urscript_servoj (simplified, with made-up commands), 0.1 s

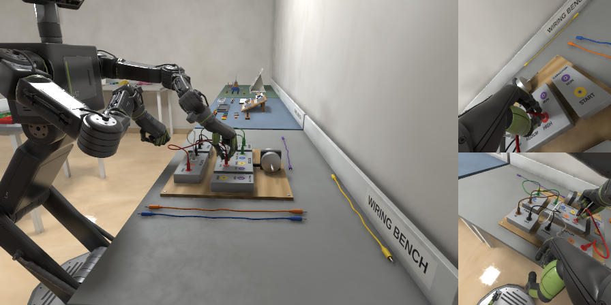R joints 62 20 -84 128 40 -88 103, 311 60 80, -25 31 -92, 97 12 -22, 14, tips 18 26 106, 17 67 107, 7 43 74, -10 40 66, -21 38 59. L joints 82 6 -99 74 44 -71 78, 594 -26 69, 6 8 -100, -100 1 -6, 1, tips 15 -38 123, 24 -55 125, 6 -52 124, -10 -42 56, -22 -42 51. Torso joints 417. Base. Camera 668 -950 407, -6 94 -33, 100 7 0
right: servoj([1.0786, 0.3563, -1.4663, 2.2405, 0.6917, -1.5422, 1.7928])
right: rq_move(218)
right: set_thumb([0.018, 0.026, 0.106])
right: set_index([0.017, 0.067, 0.107])
right: set_middle([0.007, 0.043, 0.074])
right: set_ring([-0.010, 0.040, 0.066])
right: set_little([-0.021, 0.038, 0.059])
left: servoj([1.4377, 0.1098, -1.7237, 1.2904, 0.7669, -1.2394, 1.3650])
left: rq_move(252)
left: set_thumb([0.015, -0.038, 0.123])
left: set_index([0.024, -0.055, 0.125])
left: set_middle([0.006, -0.052, 0.124])
left: set_ring([-0.010, -0.042, 0.056])
left: set_little([-0.022, -0.042, 0.051])
set_torso([0.417])
set_base([0.000, 0.000, 0.0000])

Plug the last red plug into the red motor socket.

right: servoj([1.0789, 0.3568, -1.4656, 2.2394, 0.6929, -1.5410, 1.7916])
right: set_thumb([0.018, 0.026, 0.107])
right: set_middle([0.007, 0.044, 0.073])
right: set_little([-0.021, 0.039, 0.060])
left: servoj([1.4223, 0.1045, -1.7309, 1.2747, 0.7639, -1.2329, 1.3594])
left: rq_move(255)
left: set_thumb([0.016, -0.054, 0.118])
left: set_index([0.022, -0.046, 0.122])
left: set_middle([0.005, -0.045, 0.121])
left: set_ring([-0.011, -0.043, 0.055])
left: set_little([-0.021, -0.041, 0.051])
set_base([0.000, 0.000, -0.0001])
